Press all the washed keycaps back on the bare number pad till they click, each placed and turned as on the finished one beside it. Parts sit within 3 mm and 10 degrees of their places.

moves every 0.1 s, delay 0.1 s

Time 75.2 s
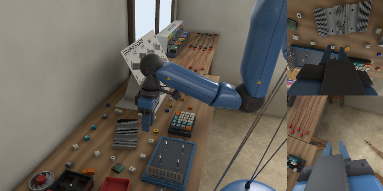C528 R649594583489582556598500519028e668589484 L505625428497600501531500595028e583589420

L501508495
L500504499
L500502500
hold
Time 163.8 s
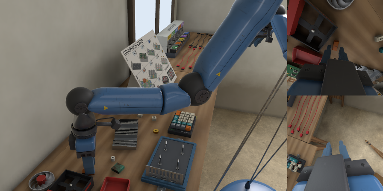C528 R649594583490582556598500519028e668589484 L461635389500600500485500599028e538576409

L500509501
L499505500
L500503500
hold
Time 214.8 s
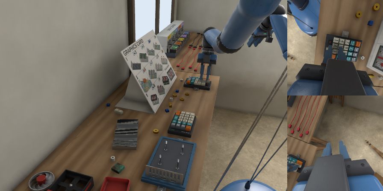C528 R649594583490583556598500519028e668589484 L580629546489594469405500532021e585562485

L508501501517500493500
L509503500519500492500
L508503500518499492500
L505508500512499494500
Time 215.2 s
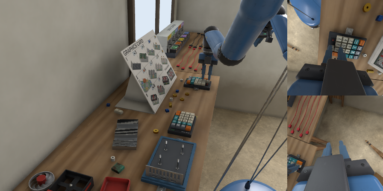C528 R649594583489583555598500519028e668589484 L583630546498599489405501533021e584572473

L502513501504500498500
L501514501
L501518501
L500519501
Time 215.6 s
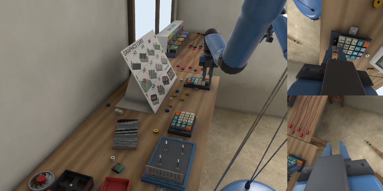C528 R650593582489582556598500519028e668589484 L584631546502600500405501532021e583576467

hold
hold
L499501500499501499500
L496485498500502501526
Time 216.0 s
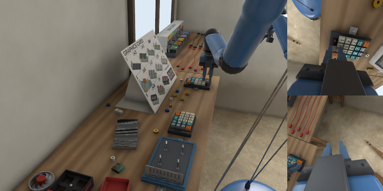C528 R650594582489582556598500519028e668589484 L584631546501600500405501532021e583576467

L487477490501509501500
L478480477500519500500
L471489464500531499500
L468495456500540500500
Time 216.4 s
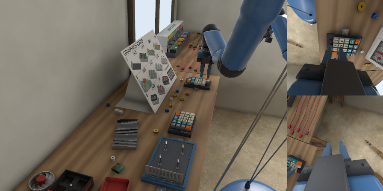C528 R649594584489583555598500519028e668589485 L578624542500600500411500546031e582579462

L467499451499543500500
L468501450499544500500
L470501449502544502500
L470500447504544503500
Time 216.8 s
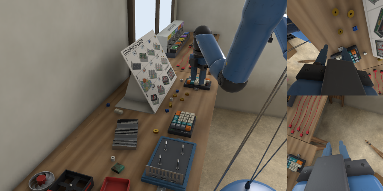C528 R649594583489583555598500519028e668589484 L563623518500600501464499593047e579587439

L470500446502544503500
L469500447500544503500
L469501450498543503500
L468501453498541504500
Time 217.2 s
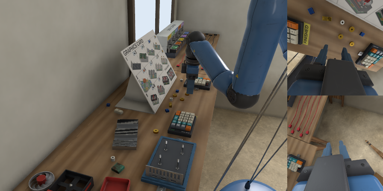C528 R649594583489582556598500519028e668589484 L549623494499600506530495595047e583589421

L467500456498539504500
L466500458497538503500
L464501460497538503500
L460501463497538503500
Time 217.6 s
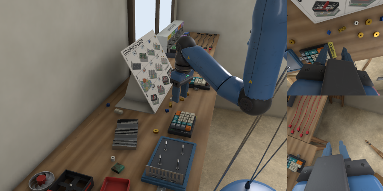C528 R649594583489582556598500519028e668589484 L535623475497600504579499561047e588589416

L456500468497539503500
L451500473497540502500
L446500479497541502500
L441500488497542503500
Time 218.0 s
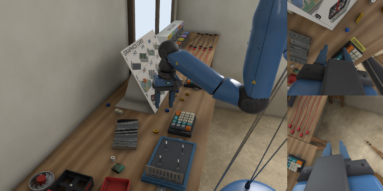C528 R649594583489582556598500519028e668589484 L515623461497600503600503505047e581589422

L439500497497542502500
L439500507497534499500
L442500514497523497500
L447499519498512498500
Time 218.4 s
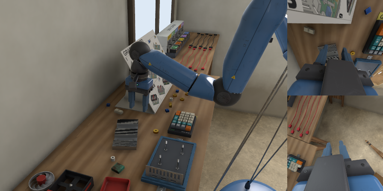C528 R649594583489582556598500519028e668589484 L489623461499600502587502451047e558585431

L454500522
L463504520
L474507517501500499500
L490507516508500495500
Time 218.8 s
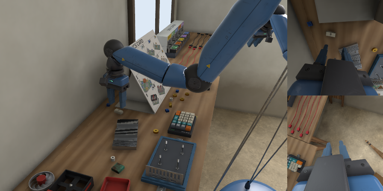C528 R649594583490583556598500519028e668589484 L471625469501600500584500445047e542577438

L503506514516499491500
L508506513519499489500
L509507513517500489500
L508511512510500494500
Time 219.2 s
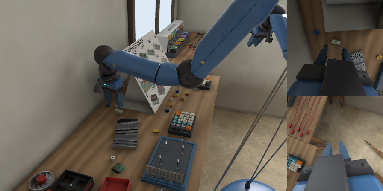C528 R649594583489582556598500519028e668589484 L472628476515596523584500446047e538576435

L506514510503500498500
L504509506
hold
L501500500
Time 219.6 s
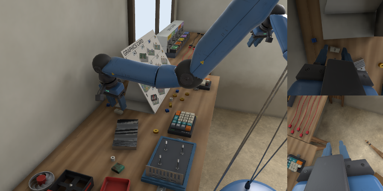C528 R649594583490583555598500519028e668589484 L474632479518594528584500446047e539576436

hold
hold
hold
L501504499
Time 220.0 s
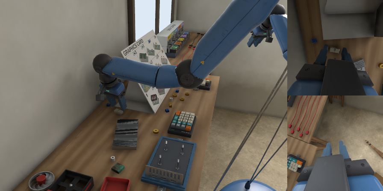C528 R649594583490582556598500519028e668589484 L474632479518594528584500446047e539576436

L502508499
L501509499
L500508500
L500506500
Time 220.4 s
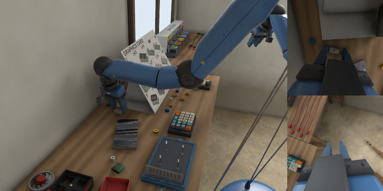C528 R649594583490582556598500519028e668589484 L475636479518594528584500446047e539576436

L500504500
L500502500
hold
hold
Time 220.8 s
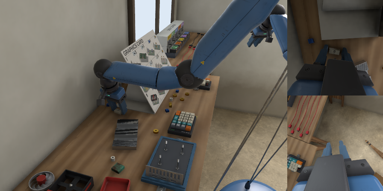C528 R649594583490583556598500519028e668589484 L475637479518594528584500446047e539576436

L500500500500501500485
hold
hold
hold
L501499500
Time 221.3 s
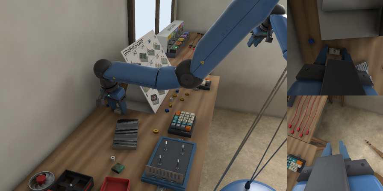C528 R649594583490582556598500519028e668589484 L474638479518594528583500445037e539576436

hold
hold
L500500500500500500495
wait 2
L500490500
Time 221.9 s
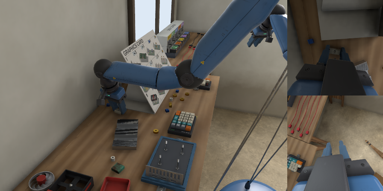C528 R649594583490582556598500519028e668589484 L475637479519594528583500445036e539576436

L499480499
L497479495
L494481489
L488484482
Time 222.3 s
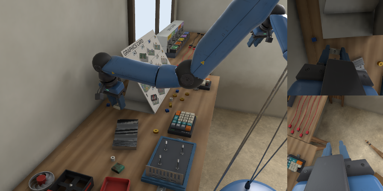C528 R649594583489583556598500519028e668589484 L473629477518594528583500445036e538576435

L486487478
L496488483
L509489490500499500500
L523492490500495500500
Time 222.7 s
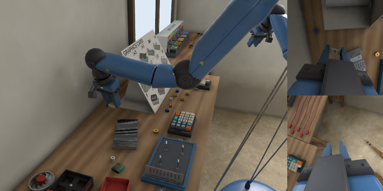C528 R649594583490582556598500519028e668589484 L471624470518594528584500445036e536575433

L534495488500490500500
L545498489500485500500
L553500492500481500500
L557500499502479502500
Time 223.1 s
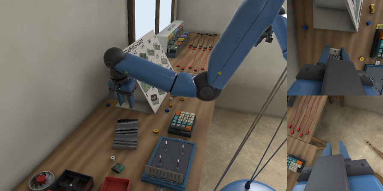C528 R649594583490583556598500519028e668589484 L487622465512594531592501462036e552583428

L558500508503479503500
L557500517503479501500
L555500524502479499500
L551501530502479499500
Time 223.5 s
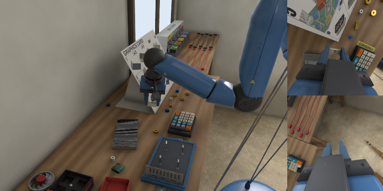C528 R650594583490582556598500519028e668589484 L516622472497593535600504498036e587589418

L548501535502479499500
L546500539503479498500
L543500542503479498500
L541501545502479498500
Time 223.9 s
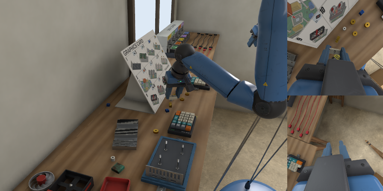C528 R649594583490582556598500519028e668589484 L536622488486593535595503531036e593588408

L540501547501479497500
L539500548501479497500
L538500548501479498500
L538501548498479498500
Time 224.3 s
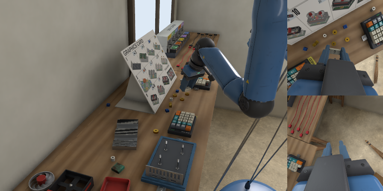C528 R649594583490582556598500519028e668589484 L553622509478593531580499560036e584589416

L538500548496479497500
L539499547497479498500
L539500545499479499500
L537501538500479499500
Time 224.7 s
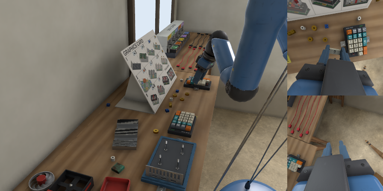C528 R649594583490583556598500519028e668589484 L570623530472594518557501582036e584587441

L533503530501480499500
L524507520501483500500
L515509511501488500500
L507508504500494499500
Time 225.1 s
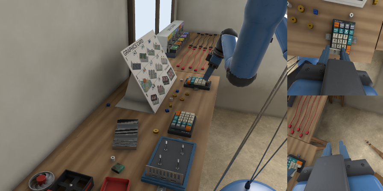C528 R650594583490583556598500519028e668589484 L581625540468594511534500594036e589582455

L501506501
L500503500
L500501500
hold
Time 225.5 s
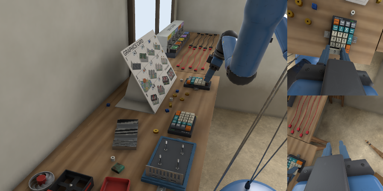C528 R649594583490582556598500519028e668589484 L582627540468594510532500595036e589582455

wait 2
L499503500
L498506500
L499506499
L500504500501500500510
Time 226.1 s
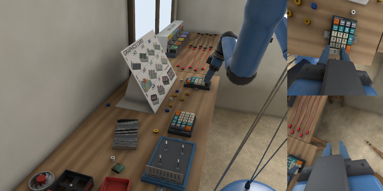C528 R649594583490582556598500519028e668589484 L581629540468594510532500595036e588582455

L500502500501500500504
hold
hold
hold
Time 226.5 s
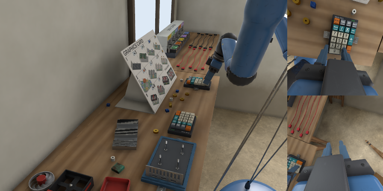C528 R649594583490582556598500519028e668589484 L581630540468594511532500595040e588582455

hold
hold
L500497500
L500495499499500499500
L499497494495500492500
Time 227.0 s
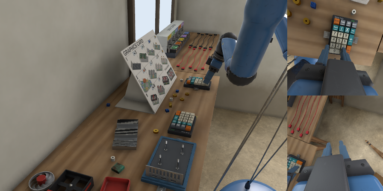C528 R649594583490582556598500519028e668589484 L581629540469595511532500595040e588582455

L499501488492500484500
L499502486491500480500
L498503487491500481500
L499508493494499489500
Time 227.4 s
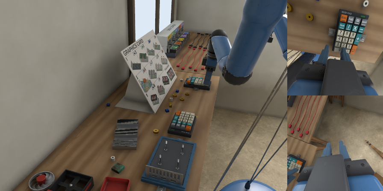C528 R649594583489582556598500519028e668589484 L581630534495600498533503594040e583582456

L500512498
L501514499499500500500
L500518498
L500519498
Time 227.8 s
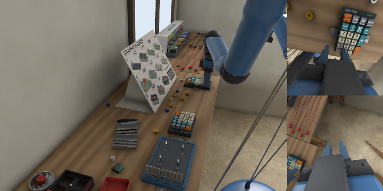C528 R650593582489582556598500519028e668589484 L581631534498600499532502595039e583581456

L500519498
hold
hold
L501501499501500500500
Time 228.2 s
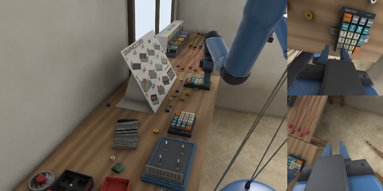C528 R650594582489582556598500519028e668589484 L581631534499600500532501595039e583582456

L501484501504500499540
L500471504503500500540
L500469503501500500540
L500472505501500500540
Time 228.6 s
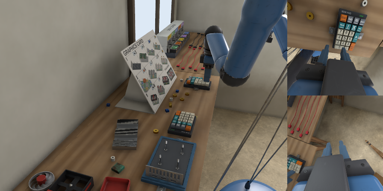C528 R649594583490583555598500519028e668589485 L581622535500600504533496594050e583582455

L500476510501500500540
L499485518498500500530
L498494522494500500500
L499498518
